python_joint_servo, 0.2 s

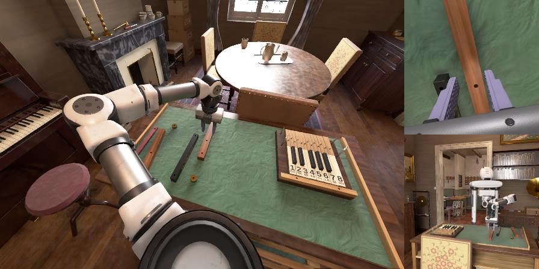R joints -48 105 96 105 77 81 -38, 730 -40 80, 0 1 -100, -31 -95 0, 38. Torso joints 622. Base. Head -1 47. Camera 249 -1 573, 68 -1 -74, -2 -100 0
arm.servo_j([-0.829, 1.833, 1.671, 1.831, 1.340, 1.418, -0.657])
arm.gripper.move(0.038)
torso.move(0.622)
base.move(0.000, 0.000, 0.000)
head.move(-0.018, 0.829)

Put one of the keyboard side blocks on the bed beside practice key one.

arm.servo_j([-0.828, 1.809, 1.696, 1.836, 1.365, 1.391, -0.662])
head.move(-0.015, 0.827)
